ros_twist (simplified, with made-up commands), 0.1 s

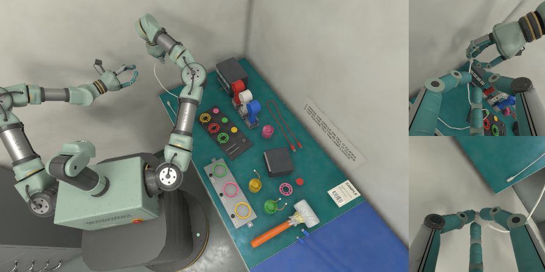R 663 -227 324, 32 -2 -95, -58 79 -21, 12, tips 0 -12 144, 14 6 146, -14 6 146. L 572 -98 364, 56 -81 -16, -19 -32 93, 20, tips 0 18 147, 16 -9 146, -15 -9 147. Base. Camera -231 -355 1116, 47 -1 -88, -17 -98 -8

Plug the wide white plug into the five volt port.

right_twist: {linear: {x: 0.001, y: 0.000, z: 0.017}, angular: {x: 0.05, y: -0.08, z: -0.10}}
right_gripper: {position: 0.001}
right_thumb: {thumb_x: 0.000, thumb_y: 0.000, thumb_z: 0.000}
right_index: {index_x: 0.000, index_y: 0.000, index_z: 0.000}
right_middle: {middle_x: 0.000, middle_y: 0.000, middle_z: 0.000}
left_twist: {linear: {x: 0.073, y: -0.099, z: -0.029}, angular: {x: -0.06, y: 0.03, z: 0.07}}
left_gripper: {position: 0.020}
left_thumb: {thumb_x: 0.000, thumb_y: 0.000, thumb_z: 0.000}
left_index: {index_x: 0.000, index_y: 0.000, index_z: 0.000}
left_middle: {middle_x: 0.000, middle_y: 0.000, middle_z: 0.000}
cmd_vel: {linear: {x: 0.000, y: 0.000}, angular: {z: 0.00}}
